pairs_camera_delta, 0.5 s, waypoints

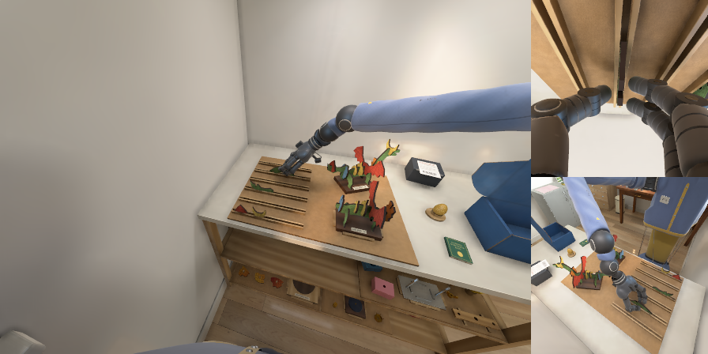R 95 -47 859, -60 49 63, -28 61 -74, 20, tips 0 -22 176, 15 20 178, -15 20 178. Base. Camera 580, 0 -77 -64

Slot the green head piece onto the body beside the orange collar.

position x=-1 y=+6 z=+5 grip=-2 thumb thumb_x=+0 thumb_y=+2 thumb_z=+0 index index_x=+0 index_y=-2 index_z=+0 middle middle_x=+0 middle_y=-2 middle_z=+0 | base forward=+0 left=+0 turn_left=+0.0
